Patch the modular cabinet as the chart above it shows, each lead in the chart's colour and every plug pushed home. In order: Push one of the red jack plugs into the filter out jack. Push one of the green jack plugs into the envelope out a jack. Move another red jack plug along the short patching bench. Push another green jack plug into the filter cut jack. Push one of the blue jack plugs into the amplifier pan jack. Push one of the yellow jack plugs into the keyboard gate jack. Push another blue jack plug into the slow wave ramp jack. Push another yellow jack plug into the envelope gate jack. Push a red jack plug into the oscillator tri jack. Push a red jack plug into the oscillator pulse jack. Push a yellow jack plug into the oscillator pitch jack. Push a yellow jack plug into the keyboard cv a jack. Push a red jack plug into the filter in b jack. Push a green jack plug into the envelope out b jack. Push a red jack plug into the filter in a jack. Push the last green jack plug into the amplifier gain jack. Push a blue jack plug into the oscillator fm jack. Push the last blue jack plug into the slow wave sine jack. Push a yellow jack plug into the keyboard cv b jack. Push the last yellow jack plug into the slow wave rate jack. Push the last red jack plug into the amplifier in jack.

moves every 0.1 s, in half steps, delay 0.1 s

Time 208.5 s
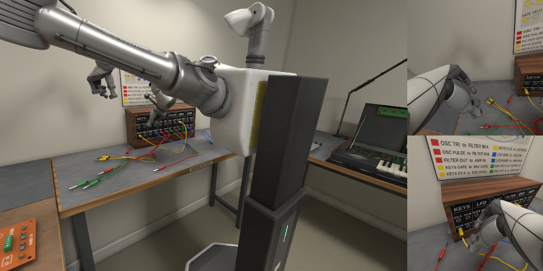C518 R426572495448585500500500600005t517535622i518567624m507546580r489543571e506490522 L399530444510597524593500463005t517465622i518434624m507453580r489457571e421480335

hold
L503498500
hold
B500504500
B500514500
B500526500
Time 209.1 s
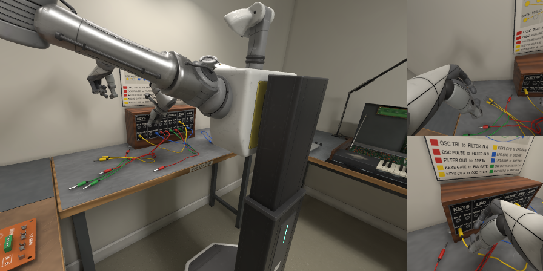C518 R425572495447585500500500600005t517535622i518567624m507546580r489543571e506490522 L399530444509597524593500463005t517465622i518434624m507453580r489457571e420479335

B500538500
B500547500
B500553500
B501554500
B501553500
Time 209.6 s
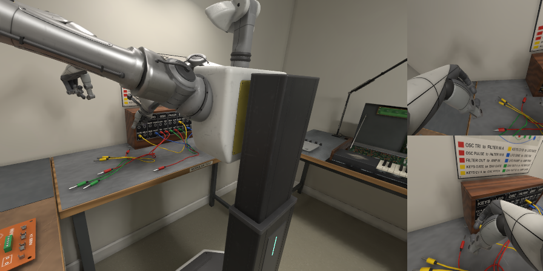C518 R408573480448585500500500600005t517535622i518567624m507546580r489543571e491490508 L381530429510597524593500463005t517465622i518434624m507453580r489457571e405480322

B500549501
B500541501
B500530500
B500518500
hold
